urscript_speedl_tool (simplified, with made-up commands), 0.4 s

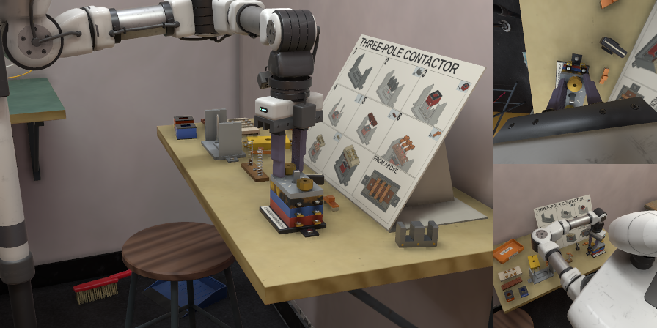R 70 345 994, 0 100 0, 77 1 64, 32. Base. Camera 424, 0 32 95, 100 0 0

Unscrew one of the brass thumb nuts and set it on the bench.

speedl(in_tool([0.000, 0.000, 0.000, 0.00, 0.00, 0.00]), a=5)
rq_move(223)
set_base([0.000, 0.000, 0.000])
